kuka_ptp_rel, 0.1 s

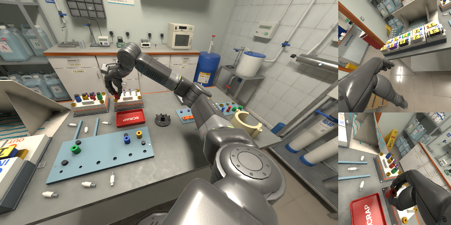R joints 84 48 -55 89 67 -79 20, 602 -264 157, 3 1 -100, 97 26 3, 19, tips 15 30 124, 24 63 125, 6 64 125, -11 43 55, -22 42 51. L joints 74 112 -23 101 110 -96 2, 261 523 329, 0 0 -100, -100 0 0, 96, tips 15 12 123, 21 -106 124, 4 -106 125, -13 -107 122, -28 -104 102. Torso joints 230. Base. Head -48 38. Camera 99 -64 475, 46 -59 -66, -74 -67 8

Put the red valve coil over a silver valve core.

R: PTP_REL {A1 0.54, A2 -0.28, A3 0.10, A4 -4.73, A5 1.05, A6 1.01, A7 -4.32}
R: GRIP(3.8)
